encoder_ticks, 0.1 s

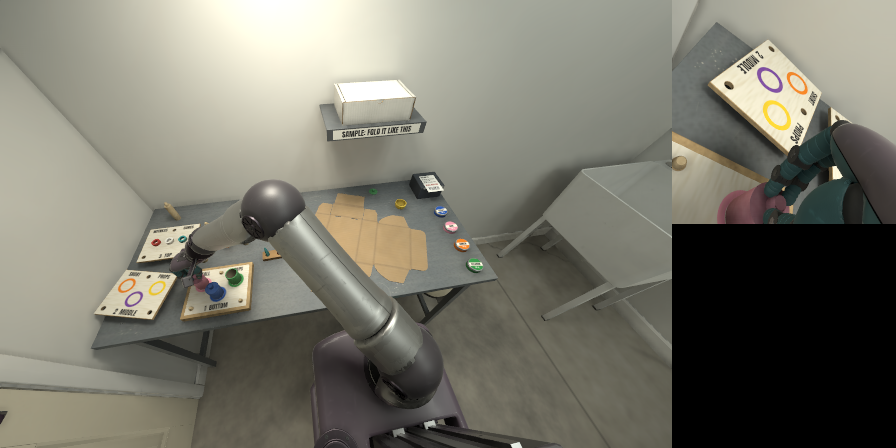R joints -43 55 11 77 37 16 -68, 430 546 96, 6 5 -100, 16 98 6, 8, tips 15 35 124, 24 57 126, 6 59 125, -10 43 56, -22 42 51. Torso joints 726. Base. Camera 17 143 786, 62 -11 -78, -17 -98 0
1560,2668,2179,2923,2470,2235,1278,8,15,35,124,24,57,126,6,59,125,-10,43,56,-22,42,51,726,0,0,2048

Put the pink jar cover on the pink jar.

1560,2668,2179,2923,2470,2235,1278,14,15,31,124,24,61,126,6,63,125,-11,42,56,-21,41,51,726,0,0,2048
